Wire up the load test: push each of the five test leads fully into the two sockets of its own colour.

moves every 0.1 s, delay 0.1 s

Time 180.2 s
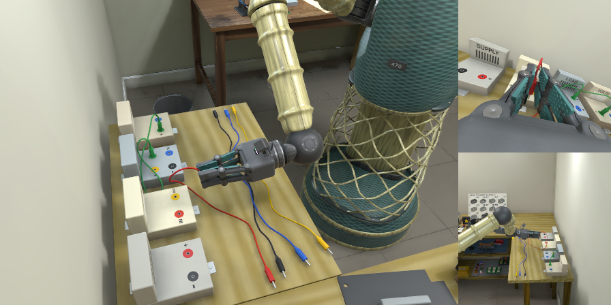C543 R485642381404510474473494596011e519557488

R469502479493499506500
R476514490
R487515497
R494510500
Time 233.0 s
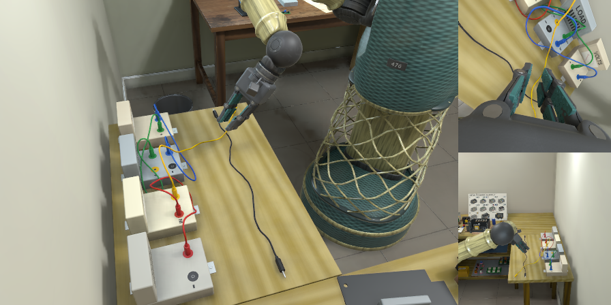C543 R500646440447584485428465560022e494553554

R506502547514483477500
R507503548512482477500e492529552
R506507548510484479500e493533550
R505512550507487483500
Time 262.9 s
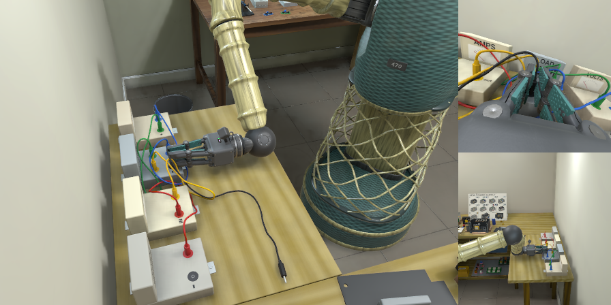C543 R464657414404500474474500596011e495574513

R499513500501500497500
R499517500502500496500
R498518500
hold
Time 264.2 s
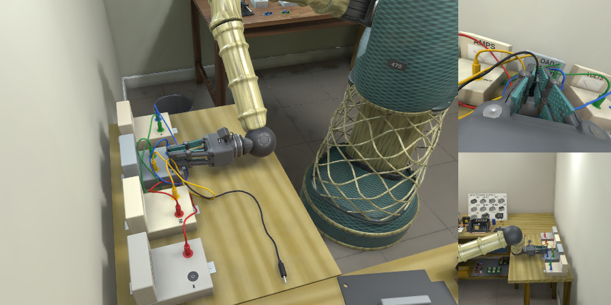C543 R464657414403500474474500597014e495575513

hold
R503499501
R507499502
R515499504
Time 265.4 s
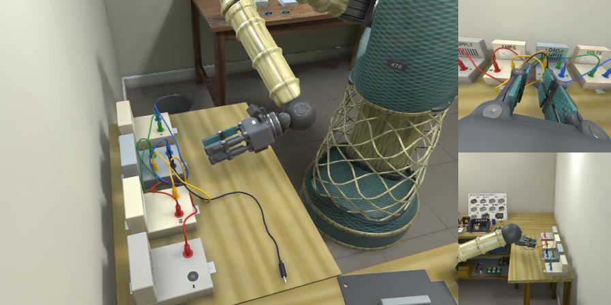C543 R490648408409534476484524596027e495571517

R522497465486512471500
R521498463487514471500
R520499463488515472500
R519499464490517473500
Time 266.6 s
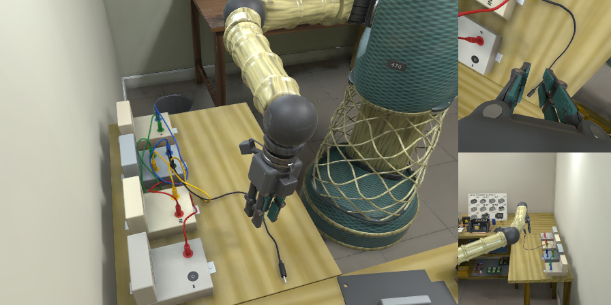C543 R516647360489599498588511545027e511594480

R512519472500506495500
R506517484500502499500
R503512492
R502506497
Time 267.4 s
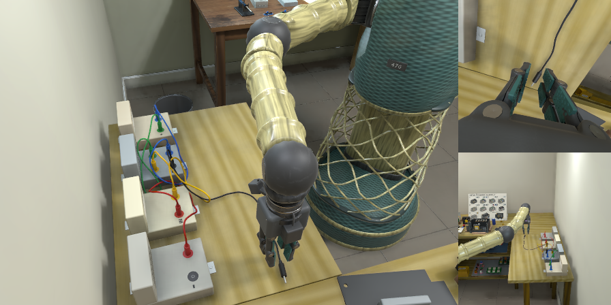C543 R522657346500600500594500534027e524601466

R503506502500501500495
R506513502500503500500
R506519502500504500500
R505521501500504500500
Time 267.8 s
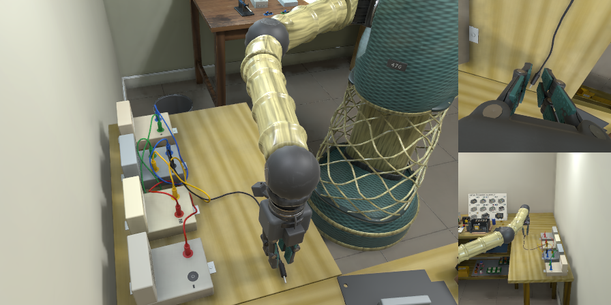C543 R524660346500600500595500531022e524603466

R503519501
R502515501
R501510500
R501506500
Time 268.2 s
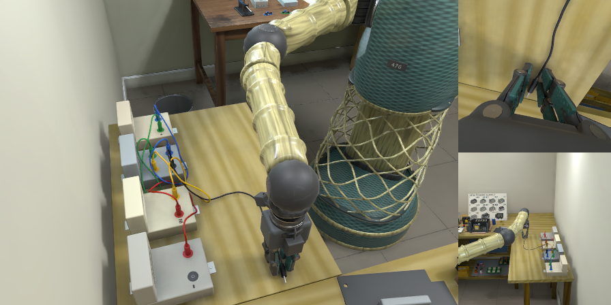C543 R525668347500600501596500528022e523606467

R501503500
hold
R500502500
hold
R500502500500500500478
R500501500
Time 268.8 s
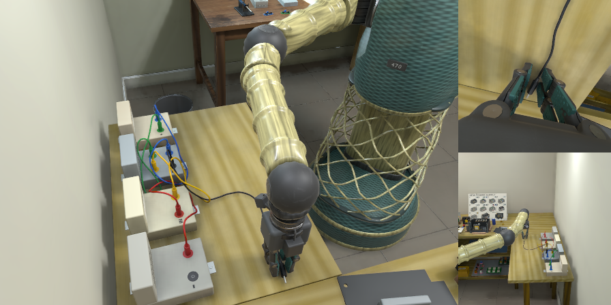C543 R525669347500600500596500528022e523607467

hold
hold
hold
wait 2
R500490500
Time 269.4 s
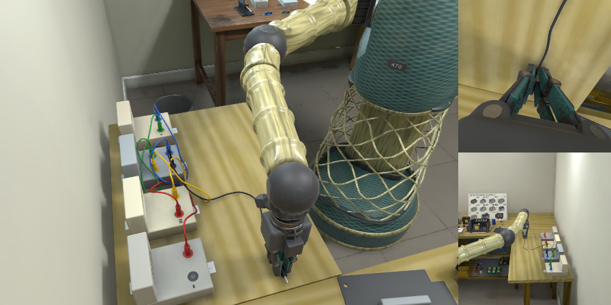C543 R525669347500600500596500528011e523607467

R498479499500499501500
R494469498498493507500
R490466497497485515500
R487471496498479521500
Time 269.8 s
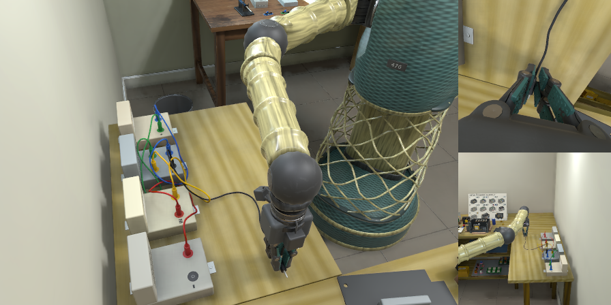C543 R523661346496600499594505533011e523602467

R486478495499477525500e500476504
R485483495501476528500e500480504
R483484495503476529500e502478503
R482485495506477530500
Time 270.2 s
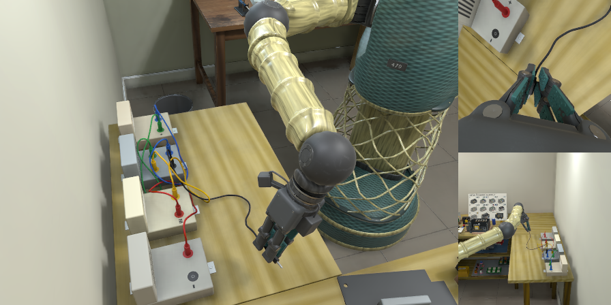C543 R517651344462592490570536562011e523591469

R482486494508479530500
R481488494510481530500
R480490494512482531500
R479491495514484532500
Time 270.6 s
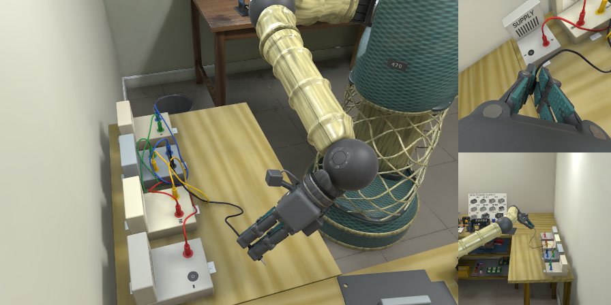C543 R509645341430569482526549583011e526582468

R479491494515487532500
R479493494516489532500
R479495494516491532500
R474496493517494532500
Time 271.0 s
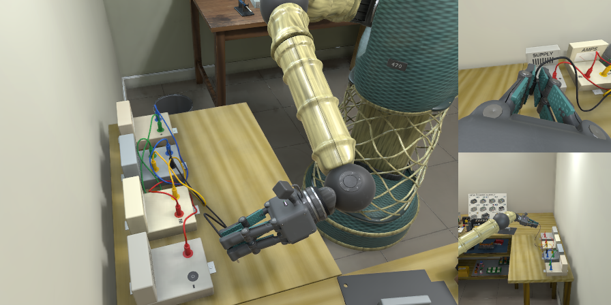C543 R499641339409534476486530594011e533578464

R471499492516497529500
R472507492510499518500
R475515493503500507500
R484514497500500502500
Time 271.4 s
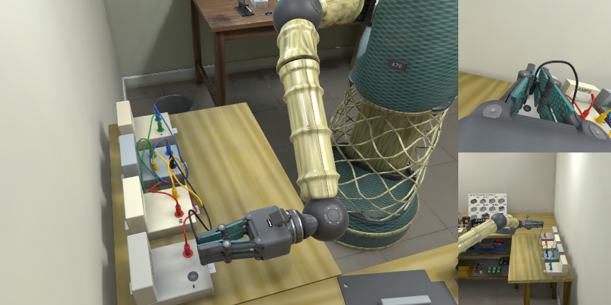C543 R487641335404502474474501597011e540584457

R494511499
R500505500
hold
hold
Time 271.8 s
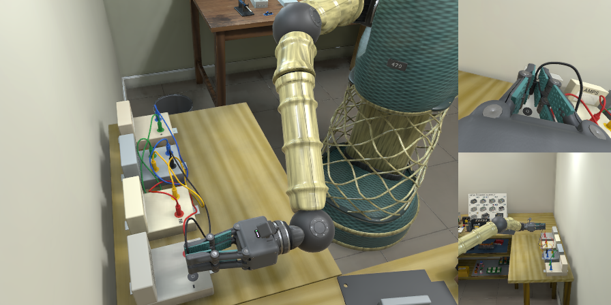C543 R483645334404500474474500596011e540589456

hold
hold
hold
hold
R500506503
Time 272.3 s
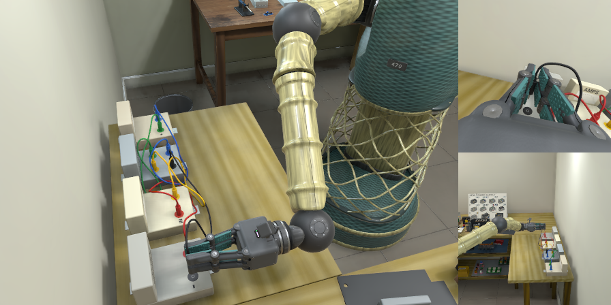C543 R483646334404500474474500596011e540589456

R500512505
R500515504
R500514503
R501510501
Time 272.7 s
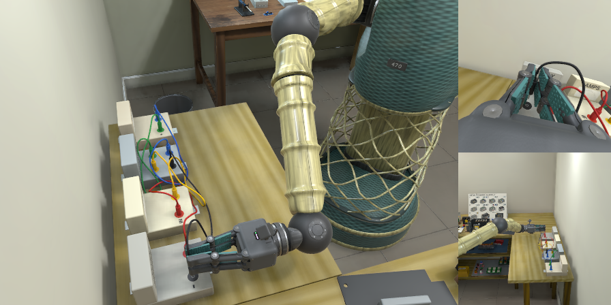C543 R483650336404500474474500596011e539591456

R500507501
R500507501
R500507500
hold
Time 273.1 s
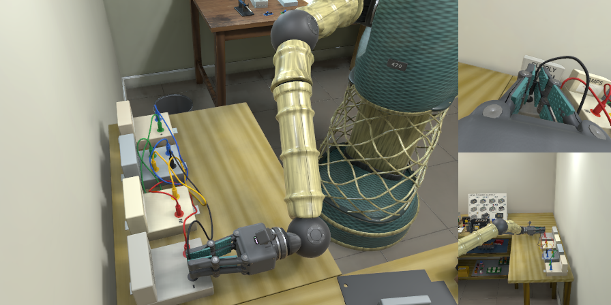C543 R483654336404500474474500596011e539593456

R500503500
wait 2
R500507500501500499500
R499511500501500498500
R499514500
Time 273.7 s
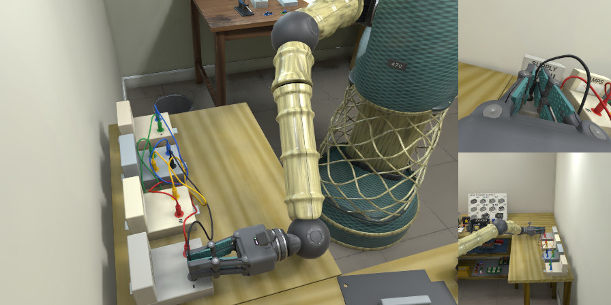C543 R483655336404500474474500596011e539594455

R499516500501500498500
R499518499502500497500
R498521499502500496500
R498522499
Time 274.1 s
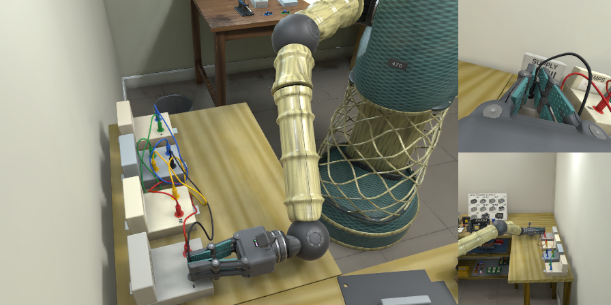C543 R483656336403500474474501597011e539596455

hold
R499515499
R499509500501500499500
R500505500501500500500
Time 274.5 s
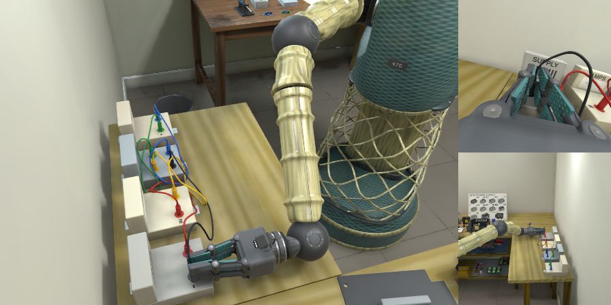C543 R483657336403501474474501597011e539597455

R500502500501500500500
hold
R499501500
hold
hold
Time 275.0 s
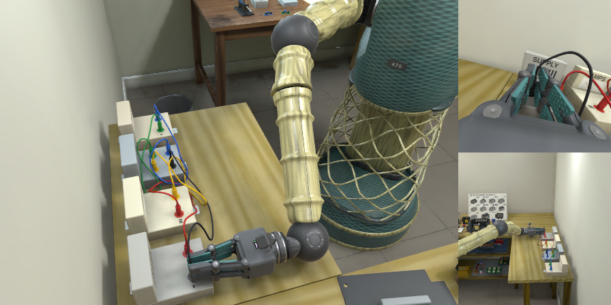C543 R483657336403500474474500597011e539596455

R499501500500500500515
hold
hold
hold
R503499501
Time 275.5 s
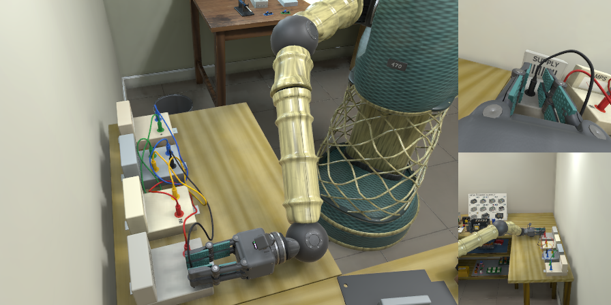C543 R483658336403500474474500597026e539596455

R507500502
R516499504
R527496507
R536486510
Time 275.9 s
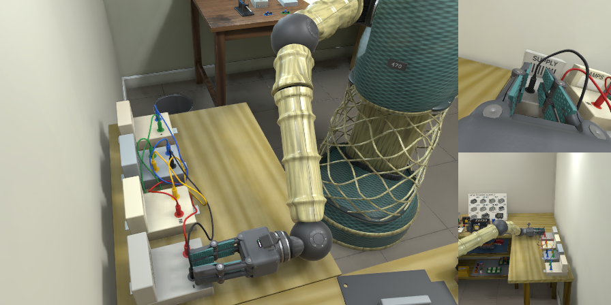C543 R486657337404500474474500596026e539594455

R541473511e507467503
R541463511e509462504
R536461509e508464506
R526467507
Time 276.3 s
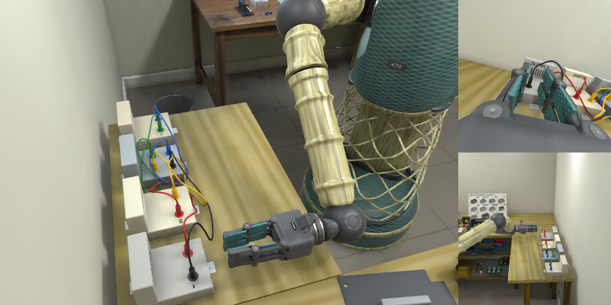C543 R503647342404500473473500596026e542581457

R517478504
R510488502
R504495501
hold
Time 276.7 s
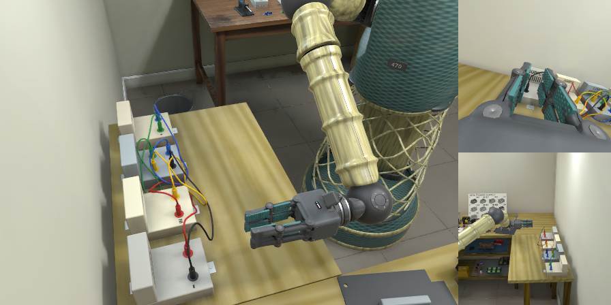C543 R512637344404500474474500596026e544572458

hold
hold
hold
hold
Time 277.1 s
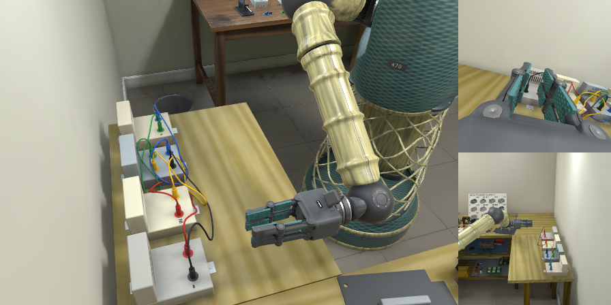C543 R512636344403500474474500597026e544572459

hold
hold
hold
hold
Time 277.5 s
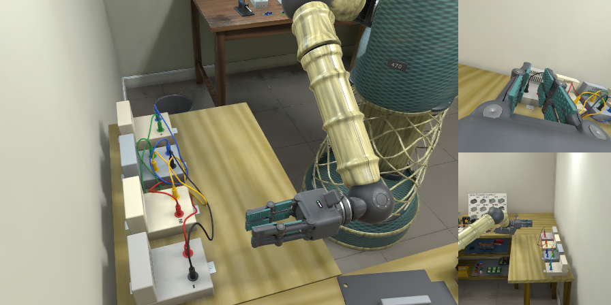C543 R512636344403500474474500597026e544572458

done
